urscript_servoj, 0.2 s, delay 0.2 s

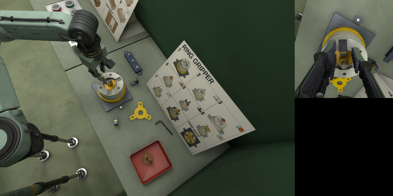R joints -93 110 66 118 -119 -100 -156, 556 172 157, 1 0 -100, 83 56 0, 28. Torso joints 614. Base. Camera 537 -190 760, 24 27 -93, 90 -42 11
servoj([-1.6167, 1.9181, 1.1438, 2.0554, -2.0847, -1.7513, -2.7241])
rq_move(196)
set_torso([0.614])
set_base([0.000, 0.000, 0.0000])

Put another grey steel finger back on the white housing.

servoj([-1.4248, 1.8762, 1.1696, 1.9100, -2.0067, -1.8224, -2.0932])
